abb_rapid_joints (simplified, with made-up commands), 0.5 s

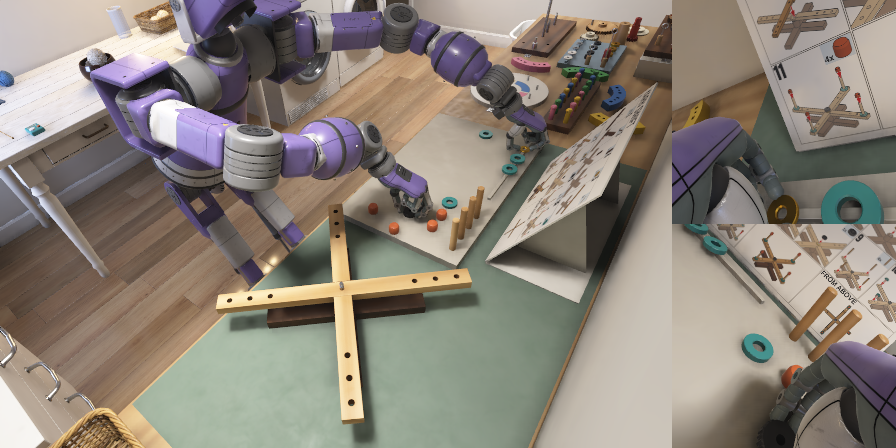R joints 121 6 -114 98 47 -60 90, 503 115 35, 0 0 -100, 94 35 0, 26, tips 15 27 124, 24 68 125, 6 68 125, -10 43 56. L joints 113 55 -108 58 69 -40 51, 641 494 21, 0 0 -100, -86 -51 0, 12, tips 17 -27 106, 18 -64 108, 6 -44 73, -10 -40 65. Torso joints 387. Base. Camera 876 -542 736, -49 52 -70, 79 61 -10
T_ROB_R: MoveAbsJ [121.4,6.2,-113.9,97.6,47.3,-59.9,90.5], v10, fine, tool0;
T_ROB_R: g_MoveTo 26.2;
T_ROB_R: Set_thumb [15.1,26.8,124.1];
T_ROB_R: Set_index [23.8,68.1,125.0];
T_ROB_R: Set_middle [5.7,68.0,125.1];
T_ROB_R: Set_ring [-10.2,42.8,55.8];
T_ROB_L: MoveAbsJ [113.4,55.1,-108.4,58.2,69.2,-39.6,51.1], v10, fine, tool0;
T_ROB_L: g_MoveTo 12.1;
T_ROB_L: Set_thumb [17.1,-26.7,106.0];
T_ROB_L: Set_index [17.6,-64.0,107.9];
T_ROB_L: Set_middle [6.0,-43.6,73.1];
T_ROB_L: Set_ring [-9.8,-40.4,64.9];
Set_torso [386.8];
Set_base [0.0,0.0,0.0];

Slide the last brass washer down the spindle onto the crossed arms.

T_ROB_R: MoveAbsJ [121.5,6.2,-113.8,97.6,47.5,-59.9,90.4], v10, fine, tool0;
T_ROB_R: g_MoveTo 11.7;
T_ROB_R: Set_thumb [16.2,41.6,120.0];
T_ROB_R: Set_index [22.6,60.0,123.1];
T_ROB_R: Set_middle [5.9,59.9,121.8];
T_ROB_R: Set_ring [-10.2,42.0,56.1];
T_ROB_L: MoveAbsJ [113.3,55.2,-108.4,58.2,69.4,-39.5,50.7], v10, fine, tool0;
T_ROB_L: g_MoveTo 0.0;
T_ROB_L: Set_thumb [17.6,-30.7,105.0];
T_ROB_L: Set_index [18.6,-59.5,105.9];
T_ROB_L: Set_middle [6.1,-43.7,67.2];
T_ROB_L: Set_ring [-9.8,-40.4,59.4];
Set_base [0.0,0.1,0.0];
